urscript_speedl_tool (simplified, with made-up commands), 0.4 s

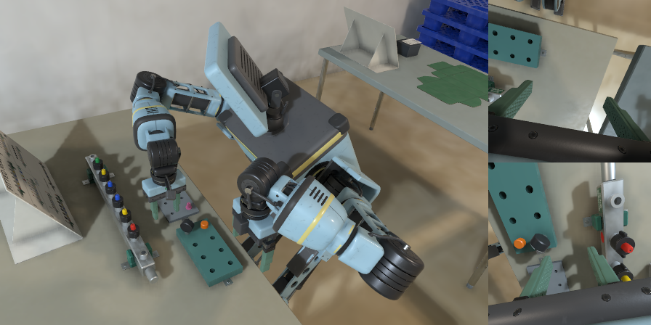R -160 850 870, 0 100 0, -83 0 -56, 55. L 73 737 646, 0 100 0, 52 -1 -85, 110. Base. Camera 994, 5 60 80, 100 -8 0

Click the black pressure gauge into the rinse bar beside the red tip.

right: speedl(in_tool([0.023, -0.095, 0.025, 0.00, 0.00, -2.15]), a=5)
right: rq_move(128)
left: speedl(in_tool([0.000, 0.000, 0.000, 0.00, 0.00, 0.00]), a=5)
left: rq_move(0)
set_base([0.000, 0.000, 0.000])
